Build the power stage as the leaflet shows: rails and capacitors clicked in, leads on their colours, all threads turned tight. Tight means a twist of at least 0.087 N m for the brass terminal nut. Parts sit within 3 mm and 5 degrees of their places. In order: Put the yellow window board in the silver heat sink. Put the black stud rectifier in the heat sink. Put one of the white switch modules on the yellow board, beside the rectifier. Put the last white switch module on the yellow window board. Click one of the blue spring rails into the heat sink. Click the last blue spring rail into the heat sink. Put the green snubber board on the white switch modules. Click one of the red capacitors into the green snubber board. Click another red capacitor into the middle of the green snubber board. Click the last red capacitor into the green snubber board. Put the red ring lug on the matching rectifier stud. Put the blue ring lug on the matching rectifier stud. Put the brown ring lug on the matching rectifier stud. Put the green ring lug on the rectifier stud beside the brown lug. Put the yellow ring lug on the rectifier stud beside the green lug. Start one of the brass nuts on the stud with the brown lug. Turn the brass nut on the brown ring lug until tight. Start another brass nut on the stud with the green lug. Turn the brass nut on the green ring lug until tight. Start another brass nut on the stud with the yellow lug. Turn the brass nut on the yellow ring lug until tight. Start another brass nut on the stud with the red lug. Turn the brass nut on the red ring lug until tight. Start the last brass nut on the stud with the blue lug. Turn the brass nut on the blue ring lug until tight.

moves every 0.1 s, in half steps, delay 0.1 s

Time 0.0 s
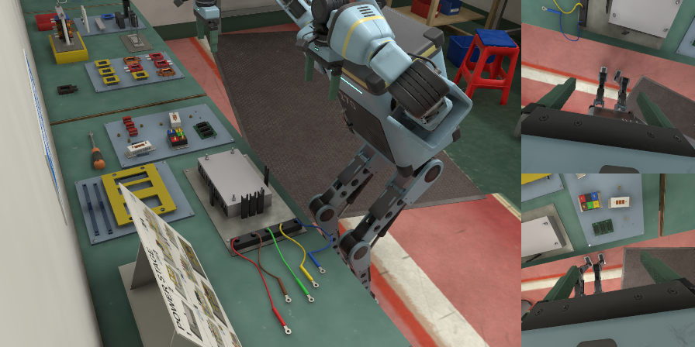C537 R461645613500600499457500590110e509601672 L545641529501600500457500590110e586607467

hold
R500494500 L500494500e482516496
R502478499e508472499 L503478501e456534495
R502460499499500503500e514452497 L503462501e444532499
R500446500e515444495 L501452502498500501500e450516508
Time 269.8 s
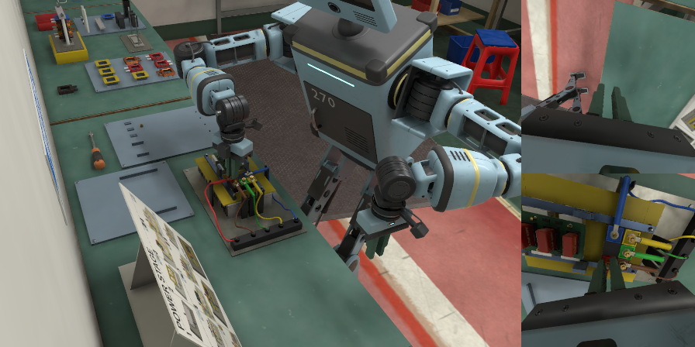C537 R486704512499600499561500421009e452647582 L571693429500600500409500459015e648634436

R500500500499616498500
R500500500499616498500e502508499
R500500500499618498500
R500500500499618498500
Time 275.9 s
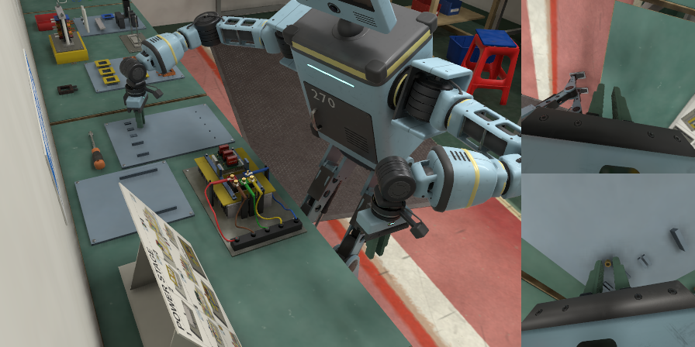C537 R398723610500600500495500400012e460647650 L571693429500600500409500459015e648634436

hold
hold
R500498500
R500480500
R505458496500498500500
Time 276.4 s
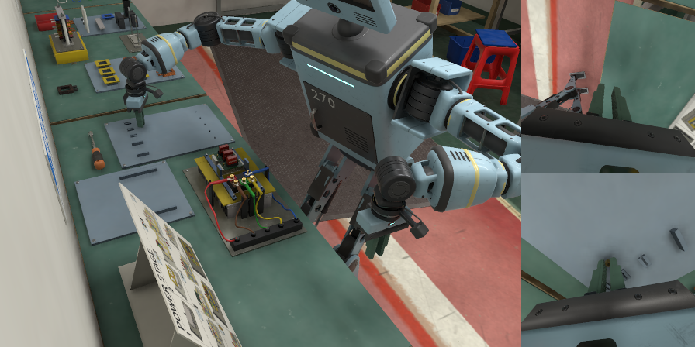C537 R398722610500600500495500400009e460646650 L571693429500600500409500459015e648634436

R519442482500490500500
R538438463500480500500
R562452442500466500500
R581468424500456500500
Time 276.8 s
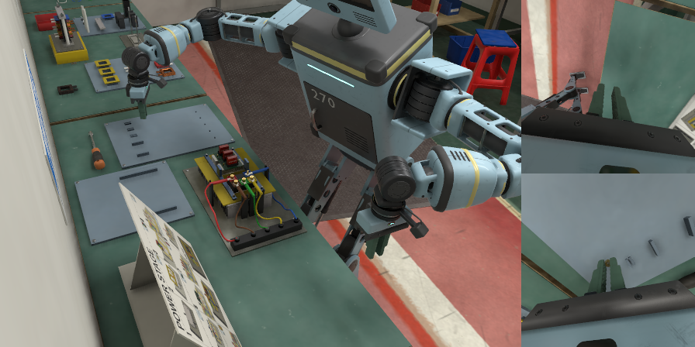C537 R406710602499600500511500401009e462643654 L571692429500600500409500459015e648634436

R592478418499454498500
R593478415499452498500
R591480416499452498500
R593480415499452498500e481498471
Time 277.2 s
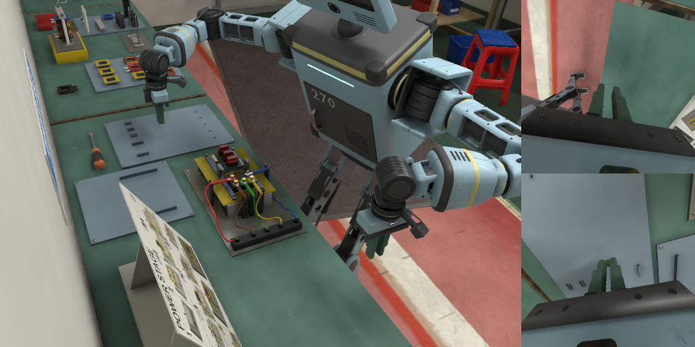C537 R426705584499600500545501411009e461643652 L571693429500600500409500459015e648634436

R593478415499452498500e478502461
R591478416499452498500e474510452
R593480415499452498500e471514438
R591480416498452501500e470512430
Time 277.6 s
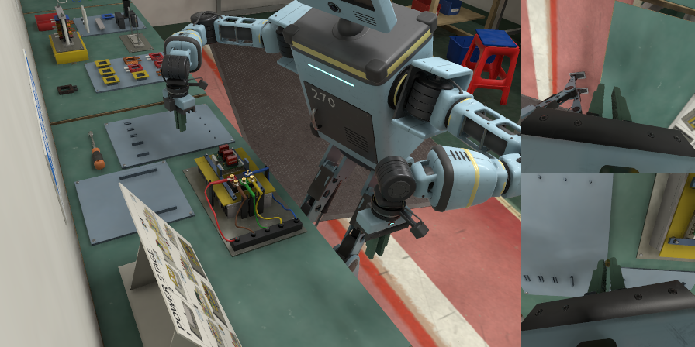C537 R447700565500600500575500433009e455645642 L571693429500600500409500459015e648633436

R589478417498454501500e471510419
R591480416499452498500e472512406
R591478416499452498500e476508398
R593478415500452500500e482506385
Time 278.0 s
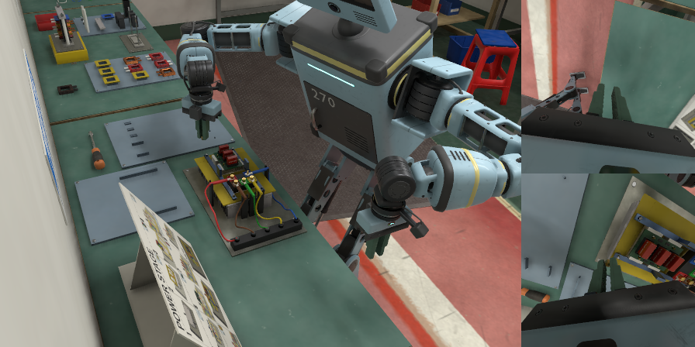C537 R466695546499600499593500464009e449647622 L571692429500600500409500459015e648633436

R593478415500452500500e490504378
R591478416500452500500e499498375
R589482417500454500500
R585490423498456501500
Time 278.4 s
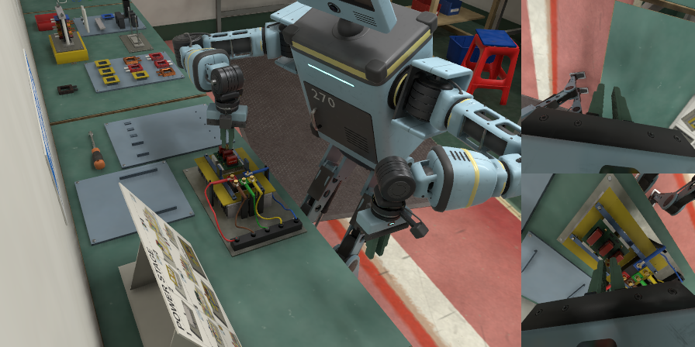C537 R486691528499600500600501500009e449647594 L571693429500600500409500459015e648634436

R567514439497466499500
R546538458499476498500
R524548479500486500500
R508542493
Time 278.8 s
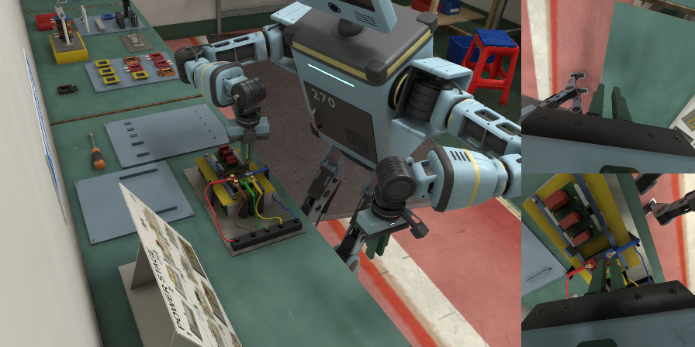C537 R497697518499600499598501520009e453651580 L571693429500600500409500459015e648634436

R502526499
hold
hold
hold
R498506501
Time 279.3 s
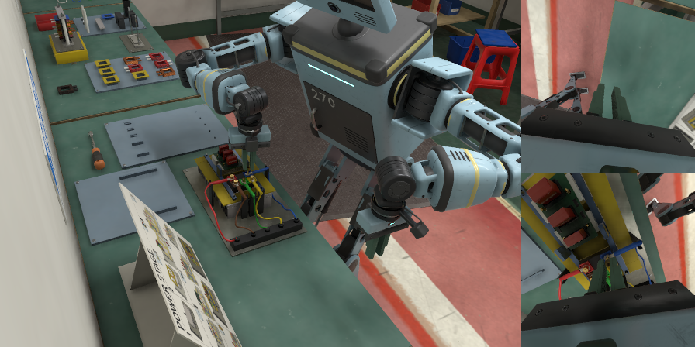C537 R497700518499600499598501520009e453653581 L571692429500600500409500459015e648634436

R498514501
R498516501
R500514500
hold
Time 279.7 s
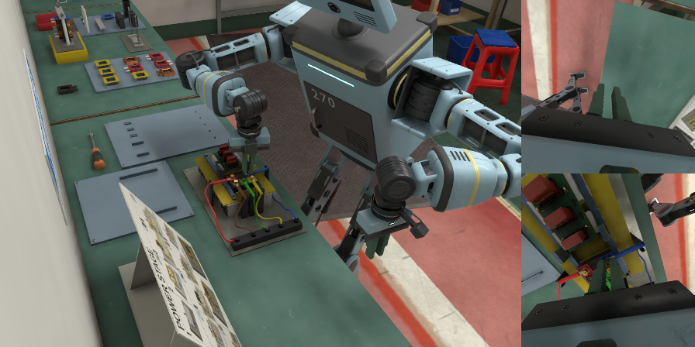C537 R497703518499600499598501520009e453654581 L571692429500600500409500459015e648634436

hold
R500504500499550498500
R500504500499600498500
R500504500500618500500e503514501
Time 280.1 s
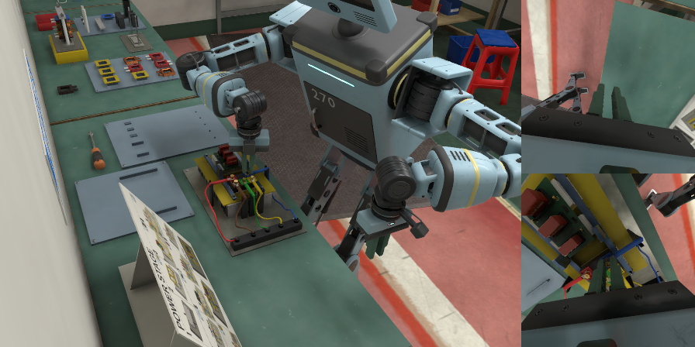C537 R497703518499600499599500484009e454656581 L571693429500600500409500459015e648634436

R500504500500618500500
R500504500499620498500
R500504500499620498500
R500504500500618500500
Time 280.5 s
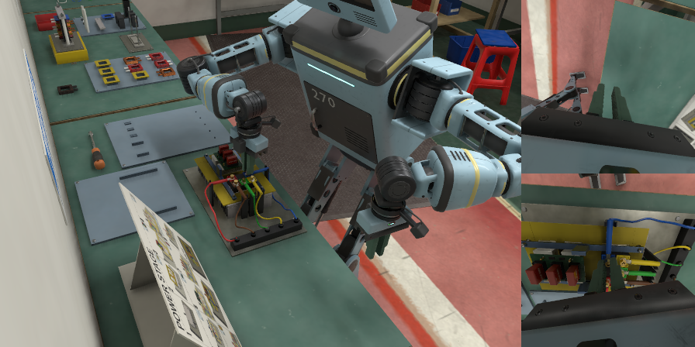C537 R497703518499600499539499408009e455660582 L571693429500600500409500459015e648634436

R500504500500620500500
R500504500497622499500
R500504500497620499500
R500504500499618498500e507520502
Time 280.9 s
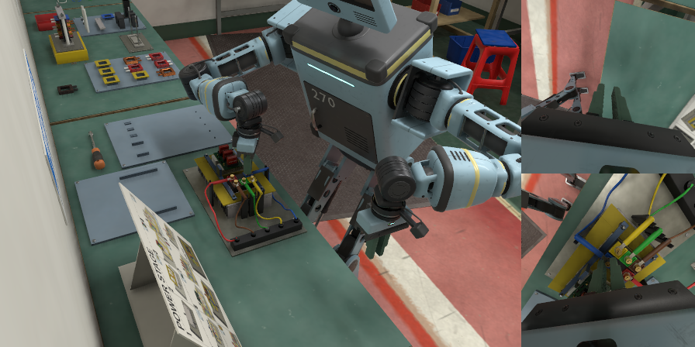C537 R497703518499600499462498407009e456665582 L571693429500600500409500459015e648634436

R500504500499620498500
R500504500499618498500
R500504500499620498500
R500504500499622498500
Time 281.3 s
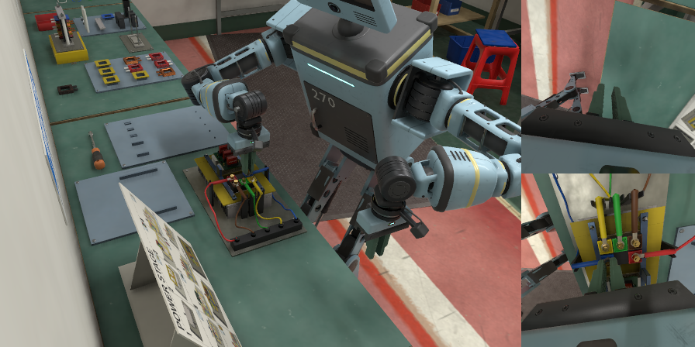C537 R497703518499600499404499471009e458670582 L571693429500600500409500459015e648634436

R500504500499620498500
R500504500499620498500
R500504500500620500500
R500504500499616498500
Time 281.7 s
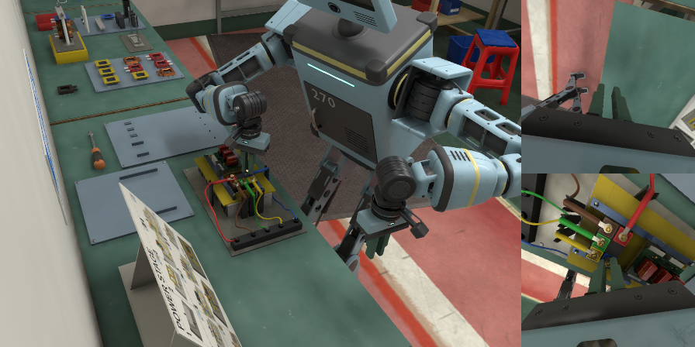C537 R497703518499600499425500566009e462676581 L571692429500600500409500459015e648634436

R500504500499616498500e513522502
R500504500499614498500e504508501
R500504500499614498500e503504501
R500504500499612498500e501502502
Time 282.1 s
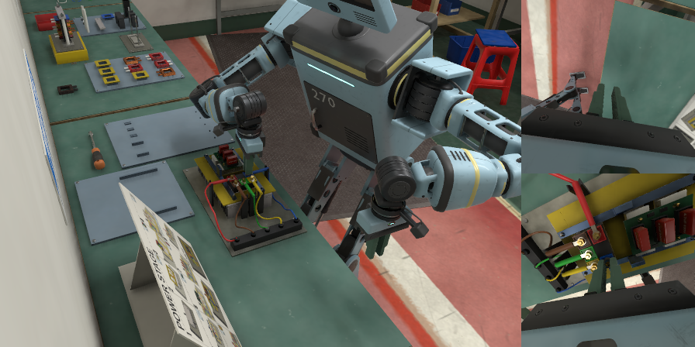C537 R497703518499600499489501599009e464679581 L571693429500600500409500459015e648634436

R500504500500614500500e501502502
R500504500500582500500
R500504500498534501500
hold
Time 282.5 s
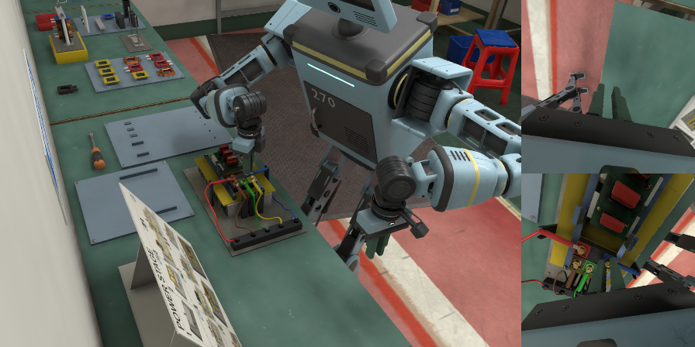C537 R497703518499600499545501589009e464680581 L571692429500600500409500459015e648633436

hold
R500500500
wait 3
R500502500500450500510e465444504
R502502499500400500505e436384506
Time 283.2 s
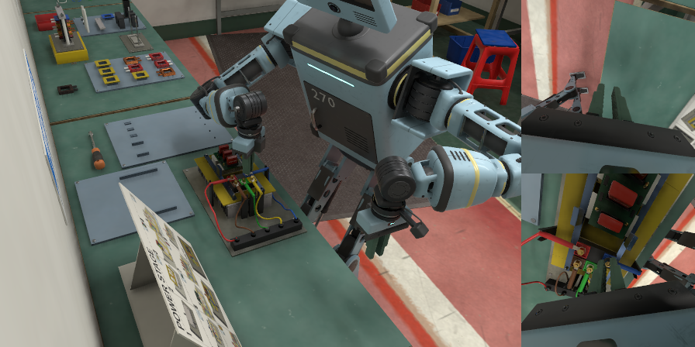C537 R497703518499600499531502595015e461675581 L571692429500600500409500459015e648634436

R498502501500384500500e446376503
R498500501502382499500e471418502
R499498503503382501500
R500500500500382500500
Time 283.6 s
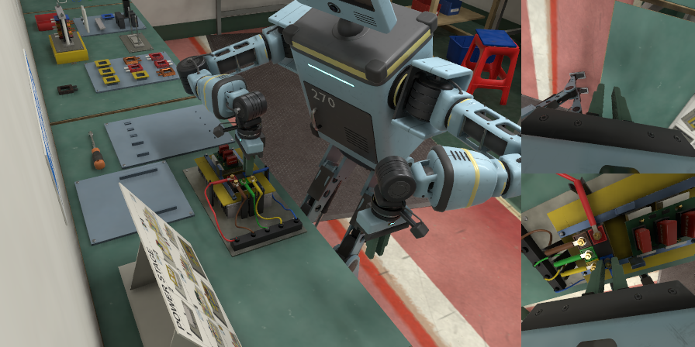C537 R497703518499600499446500584014e454657581 L571692429500600500409500459015e648633436

R500500500500382500500e496480499
R500498500501380502500
R500498500501382502500
R500500500503380501500
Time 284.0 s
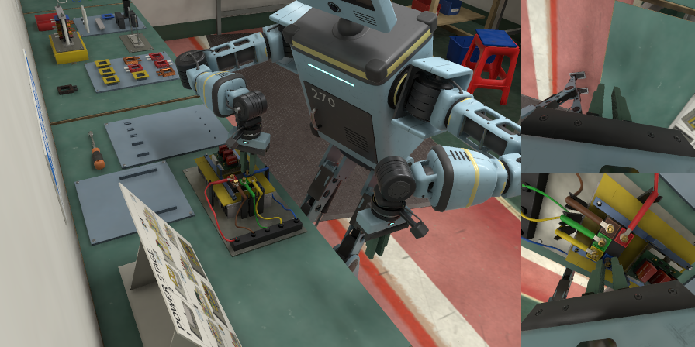C537 R497703518499600499401499511014e453653581 L571693429500600500409500459015e648633436

R500500500500382500500
R500500500500382500500e496480499
R500500500501382502500
R500498500501380502500
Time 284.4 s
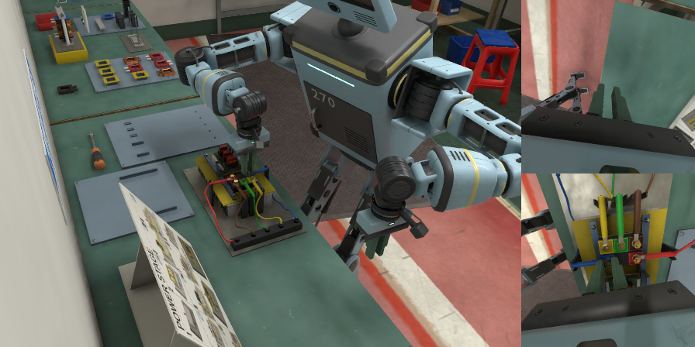C537 R497703518499600499429498430014e452650581 L571693429500600500409500459015e648634436

R500500500501380502500
R498500501501382502500
R500500500501382502500e497480499
R500498500502382499500
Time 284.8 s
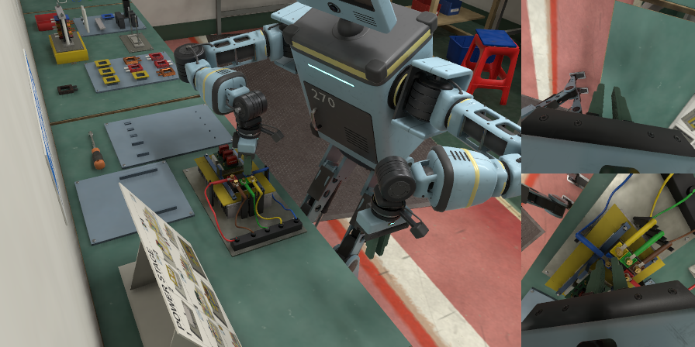C537 R497703518499600499511499401014e452647581 L571692429500600500409500459015e648633436

R500498500502382499500
R500500500501382502500
R500500500499382503500
R500500500500382500500
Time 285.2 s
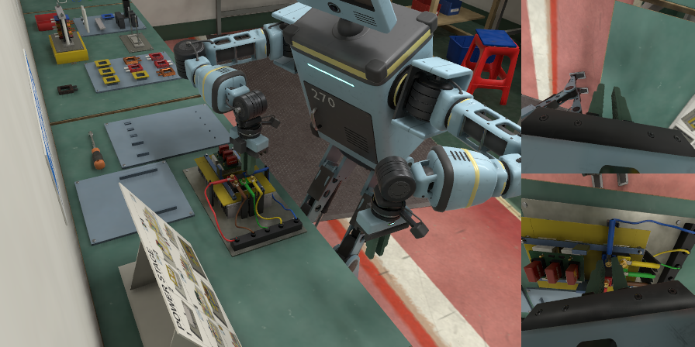C537 R497703518499600499584500446014e452645580 L571693429500600500409500459015e648633436

R500500500502382499500e499484498
R500500500501392502500
R500500500500430500500
R500500500500472500500
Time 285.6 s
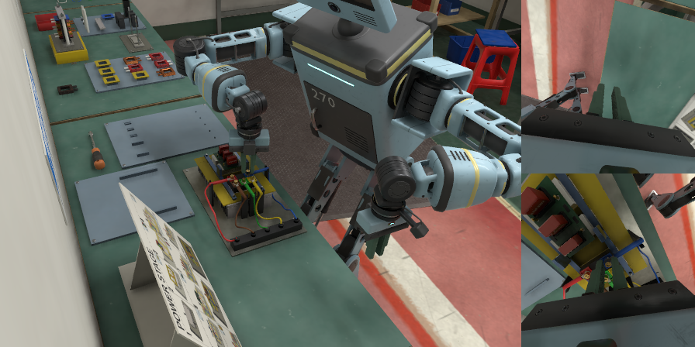C537 R497703518499600499599501517014e452642580 L571693429500600500409500459015e648633436

hold
hold
R500500500500548500486
R500500500499596498500
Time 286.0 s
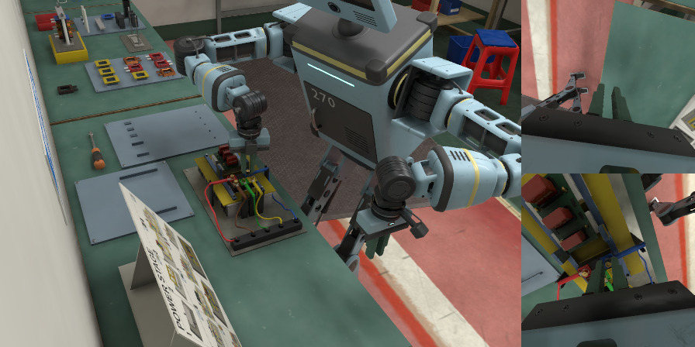C537 R497703518499600499600501505010e452643580 L571693429500600500409500459015e648633436

R500500500499612498500e501508502
R500500500500614500500
R500500500500616500500
R500500500499618498500
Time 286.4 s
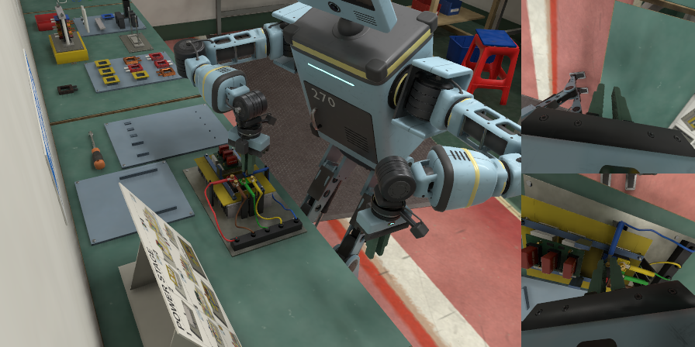C537 R497703518499600499569500428009e452645580 L571693429500600500409500459015e648633436

R500500500497618499500e501508502
R500500500498618501500
R500500500499618498500
R500500500499618498500e501510502
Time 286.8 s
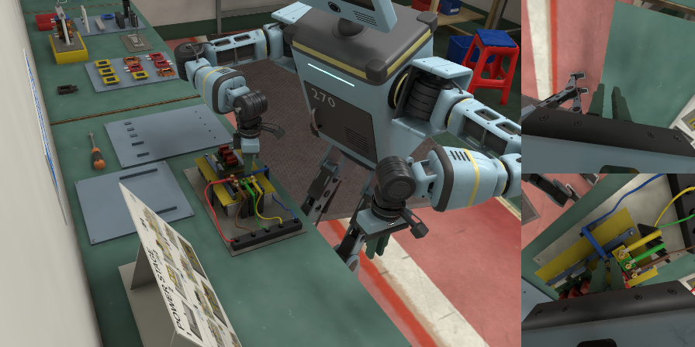C537 R497703518499600499488499401009e452648581 L571693429500600500409500459015e648633436

R500500500499620498500
R500500500500620500500
R500500500500620500500
R501500502499618498500e501512502
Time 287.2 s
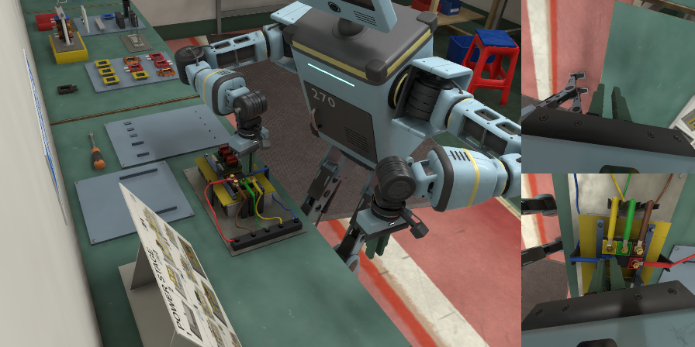C537 R497703518499600499415499448009e453651581 L571693429500600500409500459015e648633436

R501500502497618499500
R501500502499618498500
R501500502499618498500
R500500500500618500500e503512501
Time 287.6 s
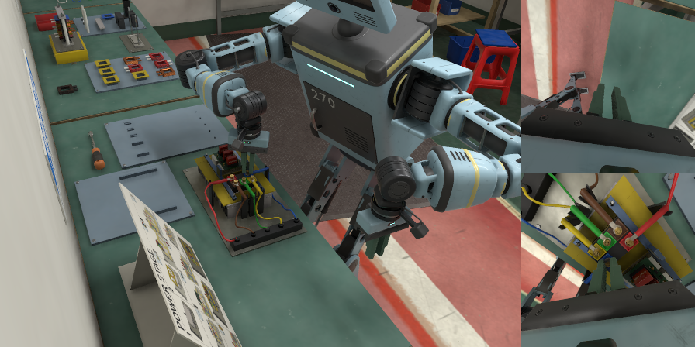C537 R497703518499600499410500544009e453654581 L571692429500600500409500459015e648634436

R500500500499618498500
R500500500499620498500
R501500502499620498500e503516501
R500500500499620498500
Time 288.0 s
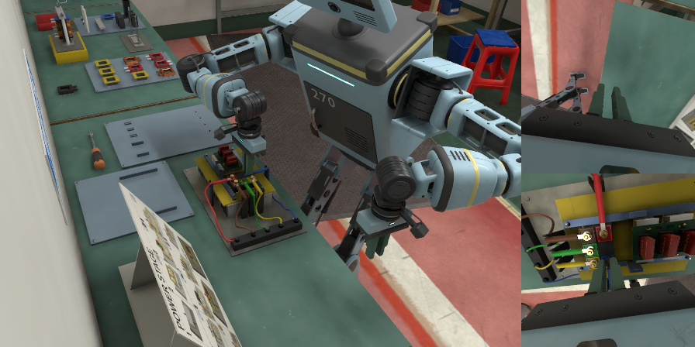C537 R497703518499600499468501595009e454658582 L571693429500600500409500459015e648634436

R502500499499618498500
R502500499499614498500
R500500500498578501500
R500500500498532501500
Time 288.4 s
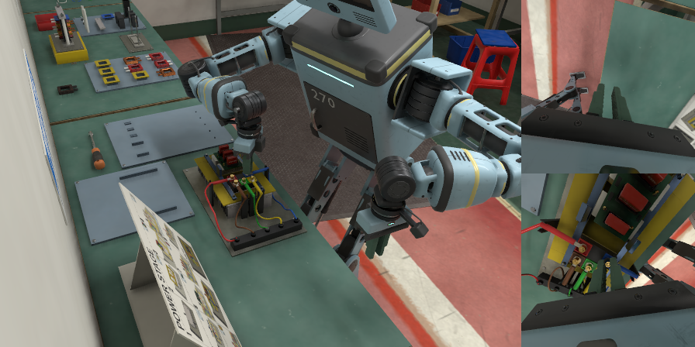C537 R497703518499600499543501590009e455662581 L571692429500600500409500459015e648634436

hold
hold
R500500500500450500510e496484499
R500500500500400500505
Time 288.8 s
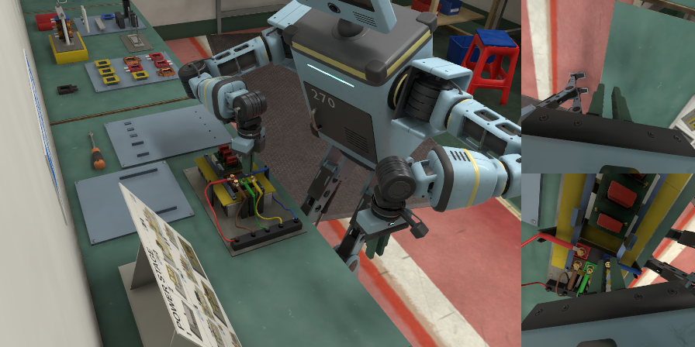C537 R497703518499600499533501594013e455661582 L571692429500600500409500459015e648634436

R500500500501382502500
R503500501501382502500
R500500500503380501500e495476498
R500500500503382501500
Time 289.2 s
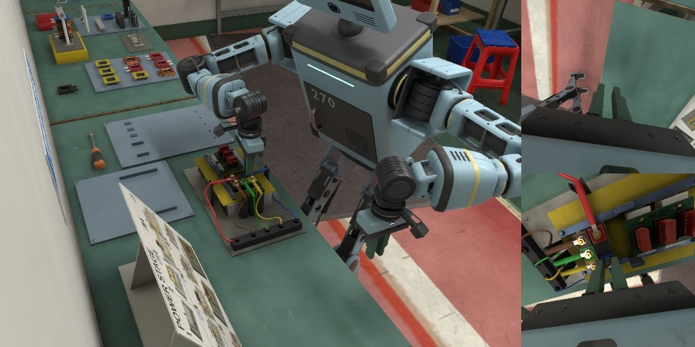C537 R497703518499600499447500585014e454657581 L571692429500600500409500459015e648634436

R500498500500382500500
R500500500500380500500
R500500500500382500500
R500500500501382502500e497480497
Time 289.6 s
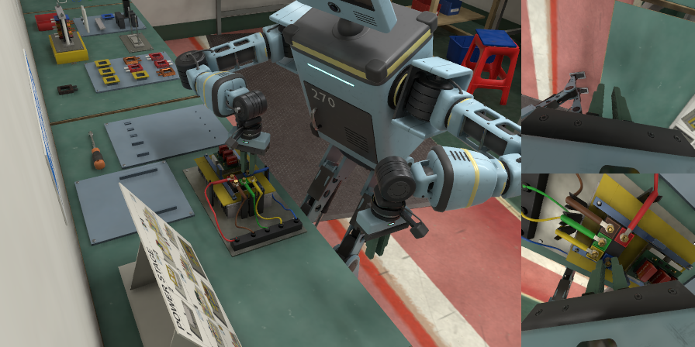C537 R497703518499600499401500512014e453654581 L571693429500600500409500459015e648633436

R500500500501380502500
R500500500501382502500
R500500500503382501500
R500500500503382501500e496482499
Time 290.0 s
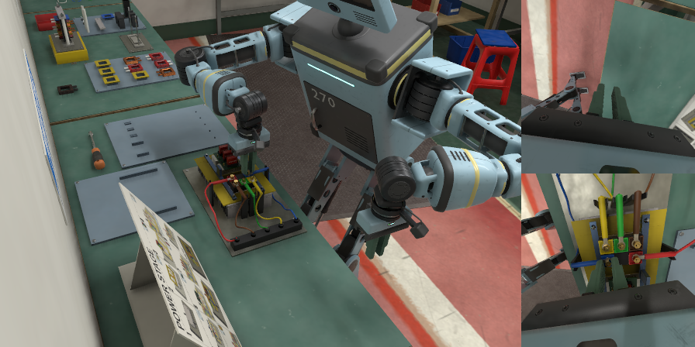C537 R497703518499600499429498430014e452650581 L571693429500600500409500459015e648633436

R500500500500382500500
R498498501500382500500
R500500500501382502500
R500500500501382502500e499484498
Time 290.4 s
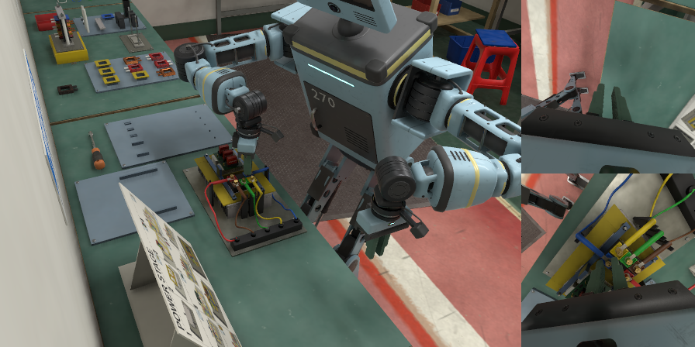C537 R497703518499600499521499402014e452647581 L571692429500600500409500459015e648634436

R500500500501380502500
R500500500500382500500
R500502500500380500500
R500498500501380502500e497484499
